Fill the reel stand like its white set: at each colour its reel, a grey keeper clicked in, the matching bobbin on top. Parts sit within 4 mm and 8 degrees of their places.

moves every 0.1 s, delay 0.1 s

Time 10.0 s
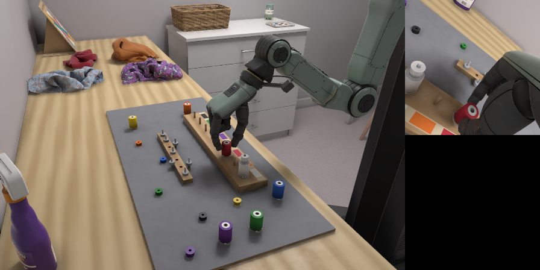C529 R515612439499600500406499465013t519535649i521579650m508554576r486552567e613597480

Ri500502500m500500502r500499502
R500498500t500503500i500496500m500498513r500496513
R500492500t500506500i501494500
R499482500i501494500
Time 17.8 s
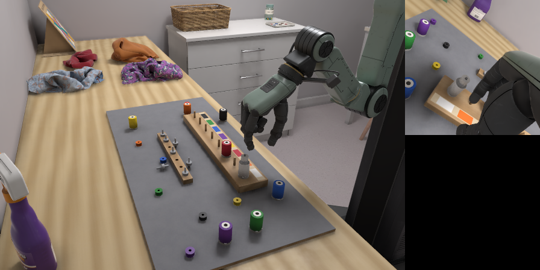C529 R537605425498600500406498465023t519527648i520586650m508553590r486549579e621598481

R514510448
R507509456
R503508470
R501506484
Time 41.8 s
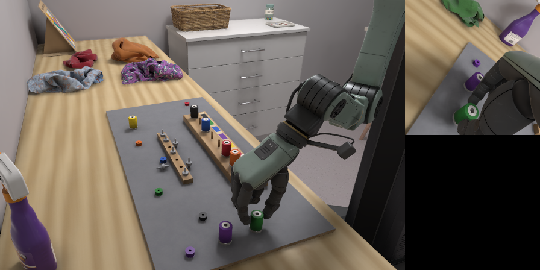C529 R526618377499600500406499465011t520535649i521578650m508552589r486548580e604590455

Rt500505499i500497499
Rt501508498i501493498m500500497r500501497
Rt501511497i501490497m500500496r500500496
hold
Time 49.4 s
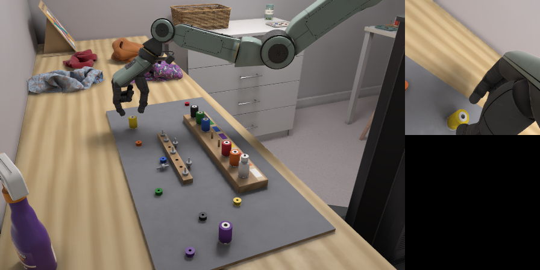C529 R442611489499600499406499465022t519527649i519585650m508552590r486549580e554565495

R500515500
R500513500t500502500i500497500
R501509500t500506500i501494500
R500505500t500509500i501491500
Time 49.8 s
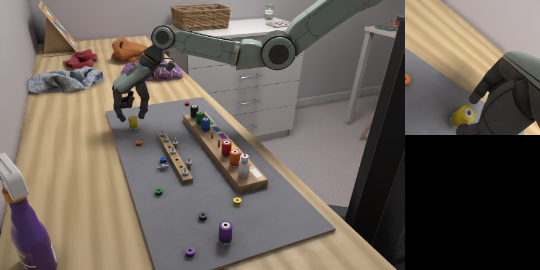C529 R442617489499600500406499465021t519528649i520584650m508552590r486549580e555565495

Rt500511500i501494500
R500500500t500504500i501494500
Rt500499500i500498500
Rt500501499i500494499m500501499r500500499
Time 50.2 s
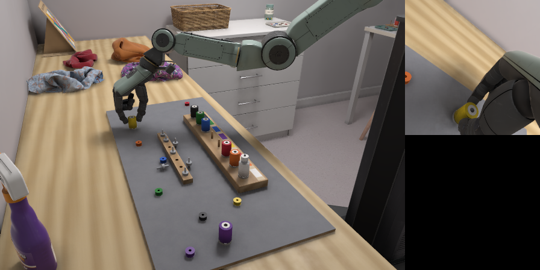C529 R442618489499600500406499465010t519536649i521578651m508552590r486549580e555565495

Rt501507498i501492498m500500497r500500497
Rt501511497i501490497m500499496r500500496
R500499500m500500496
R501493499t501511497i502490497m500500496r500500497
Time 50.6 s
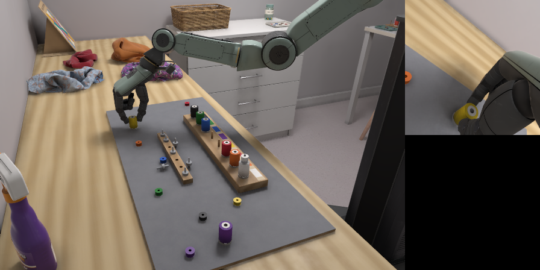C529 R442618489499600500406499465009t520536648i521575650m508552587r486549577e555565495

R503485498m500500496r500500497
R512478493m500500496r500500497
R522474488m500500496r500501497
R532479482m500500496r500501497
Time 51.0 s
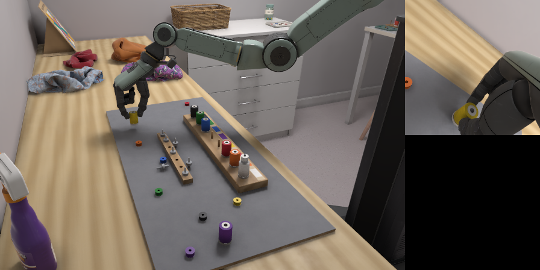C529 R446611487498600499406498465008t520536648i521575650m508552582r486549573e559569494

R539487478
R543494476t501510498m500501497r500501497
R545496475
R546497475
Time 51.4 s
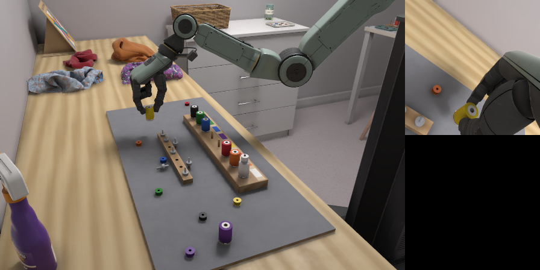C529 R463605478498600500406498465009t520536648i521575650m508553578r486550569e572581489

R546498474m500501498r500501498
R546498474
R545498474
R546498474
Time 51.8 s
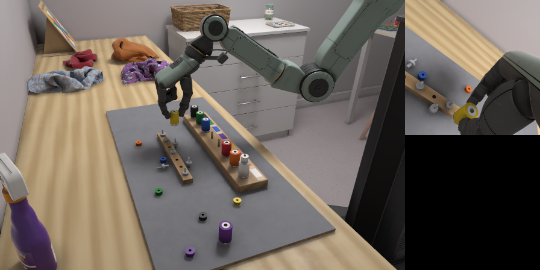C529 R483603466498600500406498465009t520536649i521575650m508554575r486551567e588589484

R546498474
R544499475
R542502476
R533505482
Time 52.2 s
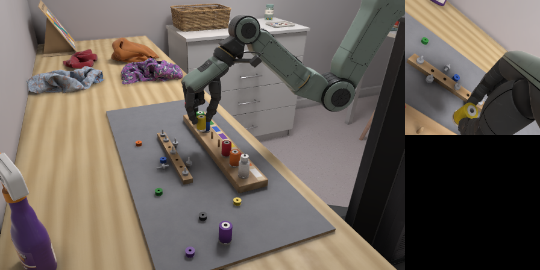C529 R500602457498600500406498465009t520536649i521575650m508554575r486551567e599594482

R521508489
R509507495
hold
R500501500
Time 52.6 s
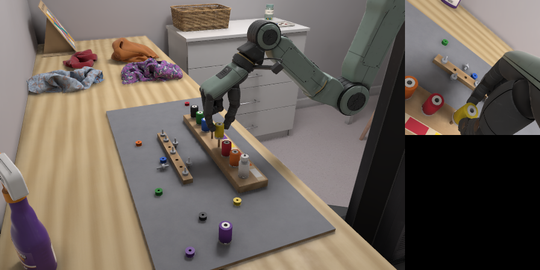C529 R510605451498600500406498465009t520536649i521575650m508554575r486551567e607596481

hold
hold
R500501500
R500503500
R500504500
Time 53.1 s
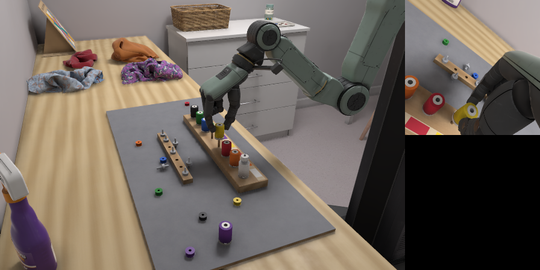C529 R510605451499600500406499465009t520536649i521575650m508554575r486551567e607596481

R500504500
R500505500
R500505500
R500505500
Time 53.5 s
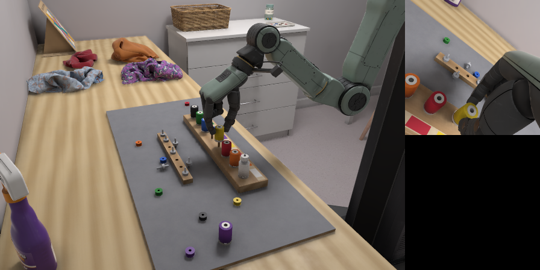C529 R510607451499600500406499465009t520536649i521575650m508554575r486551567e608596482

R500505500
R500504500
R500504500
R500505500
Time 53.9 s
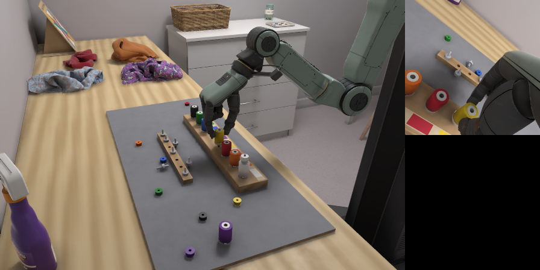C529 R510609451499600500406499465009t520536649i521575650m508554575r486551567e609596482

R500505500t502509498i501491498
R500504500t500504499i500496499
R500504500t499500500i500501500
R500503500t499499500
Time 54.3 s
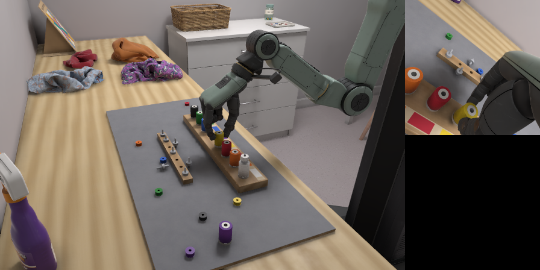C529 R510611451499600500406499465010t520536649i521576650m508554575r486551567e610597482

Rt500499500
Rt500499500i500501500
Rt501498500i500502500
Rt500496500i499504500
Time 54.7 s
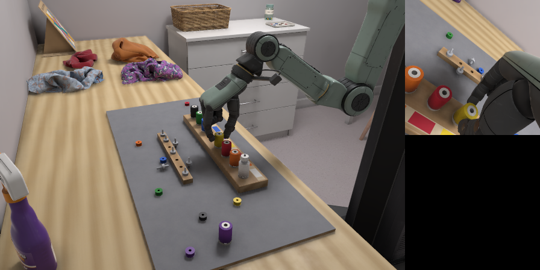C529 R510612451499600500406499465012t520534649i521577650m508554575r486551567e611597482

Rt500497500m500500501r500499501
Rm500499507r500498506
Rm500497509r500498509
Rm499499510r500498509
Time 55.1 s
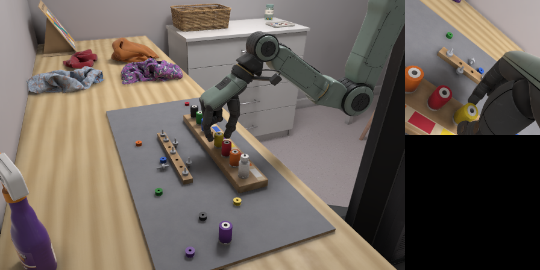C529 R510612451499600500406499465017t520531649i520581650m509553579r486550570e611597482

R500497500t500498500i500501500r500499506
R500489500t500496500i500504500m500502504r500500504
R498481494i499503500m500500503
R493474480
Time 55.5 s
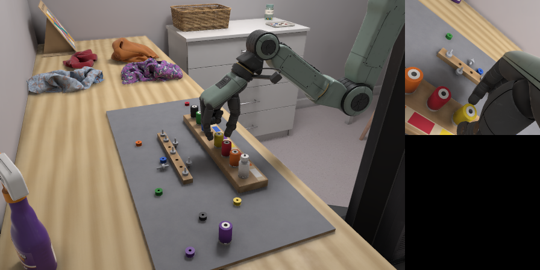C529 R510609451499600499406499465021t520529649i520584650m508553587r486548579e608596482

R487476465m500500502r500500501
R484488454
R484499448
R486504446
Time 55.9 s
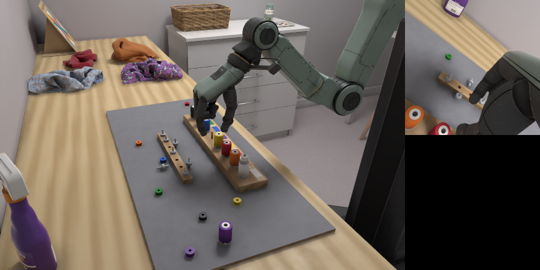C529 R505602437499600500406499465022t520527649i520585650m508552589r486549580e599593476

R489505446
R493506445
R498507445
R503507445
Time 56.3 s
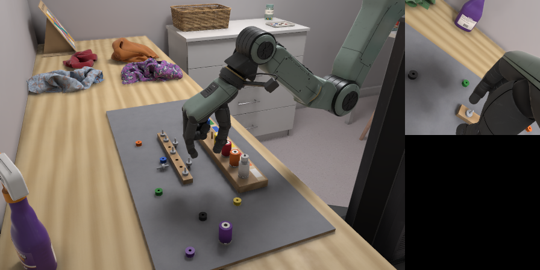C529 R500604414499600500406499465022t520527649i520585650m508553589r486549580e592589465

R507506445
R511507446
R514507448
R516507450
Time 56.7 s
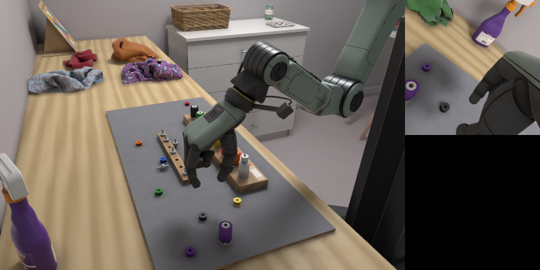C529 R502607389499600500406499465022t520527649i520585650m508553589r486549580e590585454

R516508456
R512507469
R507506482
hold
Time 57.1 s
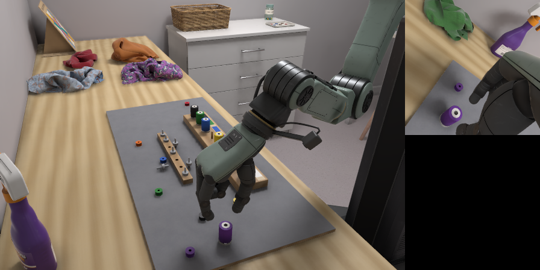C529 R509610370499600500406499465022t520527649i520585650m508553589r486549580e591582445

hold
R500500500
hold
R500502500
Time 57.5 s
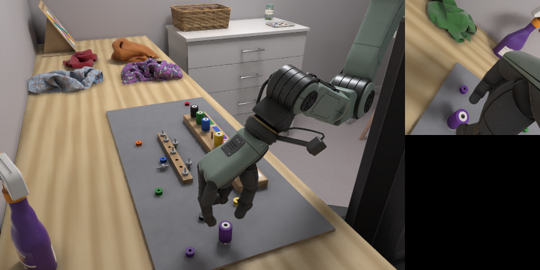C529 R509611369499600500406499465022t520527649i520585650m508553589r486549580e592581444

R500508501
R500513501
R500514500
R500512500t500503500i501495500
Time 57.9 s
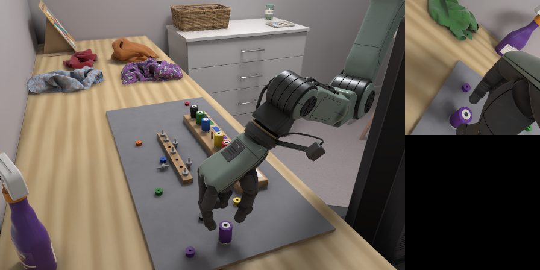C529 R509615369499600500406499465022t520527649i520585650m508553589r486549580e592582445

R500508500t500507500i501492500
R500504500t500510500
Rt500510500i501493500
Rt500504500i501494500
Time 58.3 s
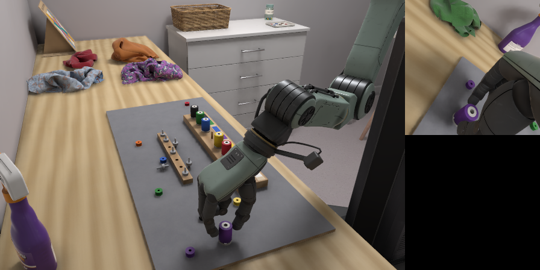C529 R509618369499600500406499465013t520533649i521579651m508553589r486549580e593582446

Rt500500499i501494498
Rt500504498i501491497m500500497r500500497
Rt501510497i501489496m500499496r500500496
Ri501492498
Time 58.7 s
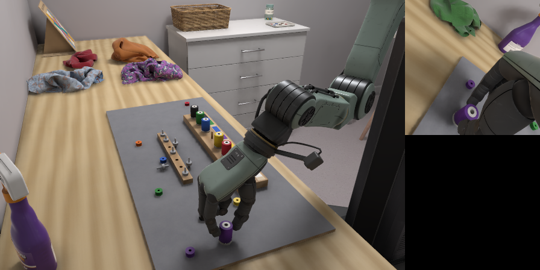C529 R509618369499600500406499465012t519533649i521575650m508553589r486549579e593582446

Rt501512497i501491498m500500496r500500497
Rm500500496r500500497
Rt501510498m500500496r500500497
Rm500500496r500501497
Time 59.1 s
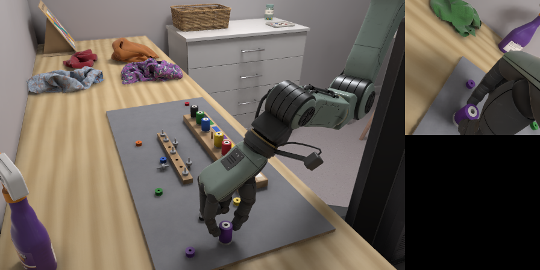C529 R509618369499600500406499465010t519535648i521576650m508552583r486549574e593583446

Rm500500496r500501497
hold
R500495503m500500497r500501497
R500488508
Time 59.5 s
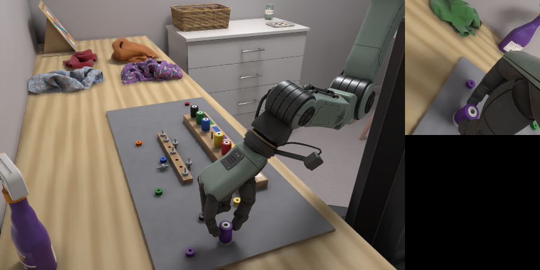C529 R509618369499600500406499465010t519535649i521576650m508552579r486550571e593583446

R499483523t502510497m500501498r500501497
R498482539
R497484550
R497486554
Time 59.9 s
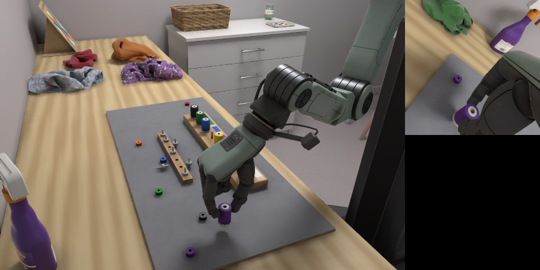C529 R509611378498600499406498465011t520535648i521576650m508553577r486551568e594585451

R497487555
R497487555
R497488555
R497488555
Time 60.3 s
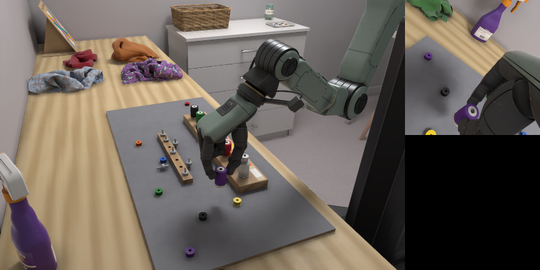C529 R508605402498600499407498465011t520535648i521576650m508553577r486551568e597590462

R497487555
R497487555
R497487555
R497488555
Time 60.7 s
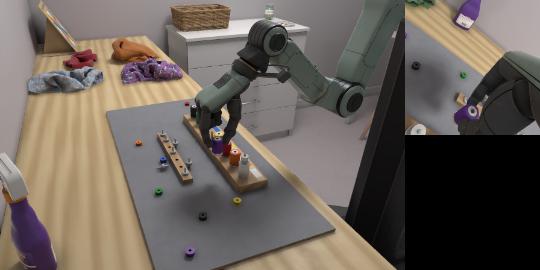C529 R507600426498600499407498465011t520535648i521576650m508553577r486551568e598592472

R497489555
R497491555
R497504550
R498520543
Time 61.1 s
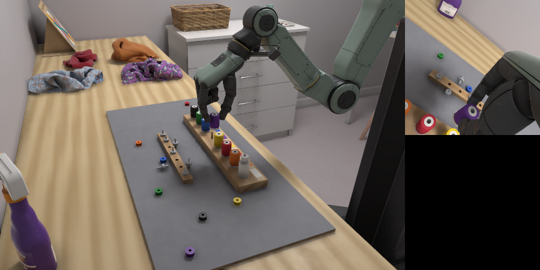C529 R506595450498600499407498464011t520535648i521576650m508553577r486551568e598593480

R499525527
R500521511
R500513502
R500505500
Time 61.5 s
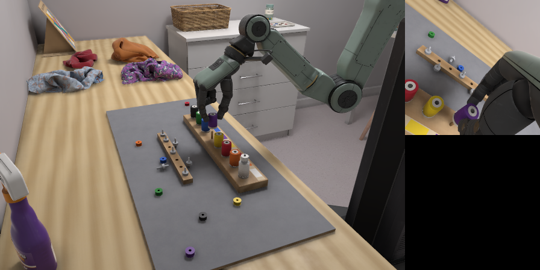C529 R506605463499600499407499465011t520535648i521576650m508553577r486551568e604595484

hold
R500500500
hold
R500501500
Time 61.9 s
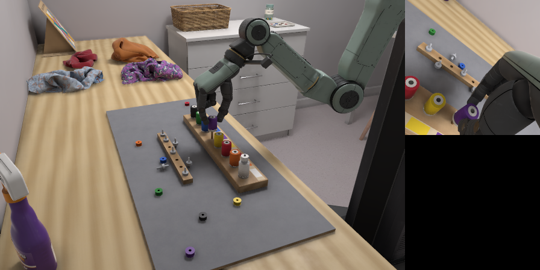C529 R506605463499600499406499465011t520535648i521576650m508553577r486551568e605595484

R499503500
R499504500
R499504500
R500505500
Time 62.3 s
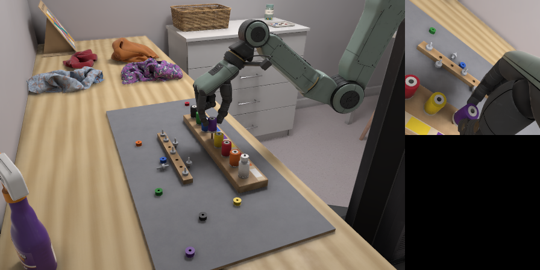C529 R505607463499600500406499465011t520535648i521576650m508553577r486551568e605595484

R500505500
R500504500
R500504500
R500505500
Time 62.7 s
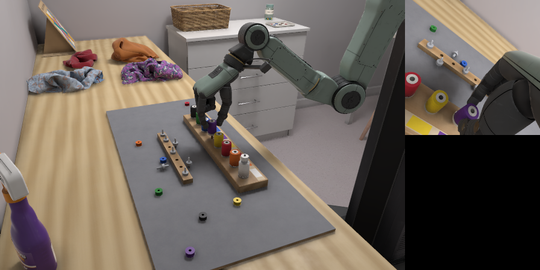C529 R505609463499600500406499465011t520535648i521576650m508553577r486551567e606596484

R500505500t500509498m500501499r500501500
R500504500
R500504500t500508498i501491497
R500505500t500503499i500496499
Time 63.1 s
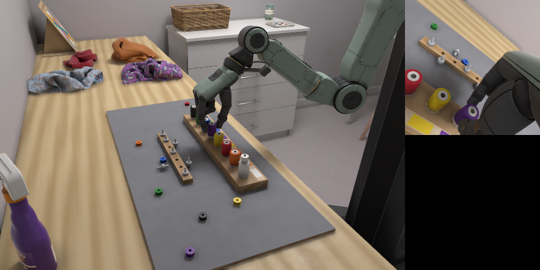C529 R505611463499600500406499465011t520535648i521576650m508554576r486552567e607596484

R500505500t501500500i500501500m500499501r500499500
R500503500t501500500
Rt501500500i500501500
Rt500499500i500501500
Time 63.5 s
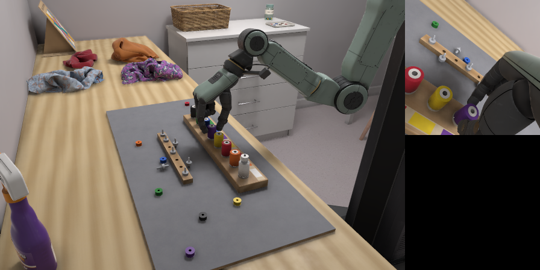C529 R505612463499600500406499465013t520533648i521577650m508553577r486551568e608596484

Rt500498500i500502500
Rt500497500i500503500
Rr500500501
Rt500499500m500499506r500498506
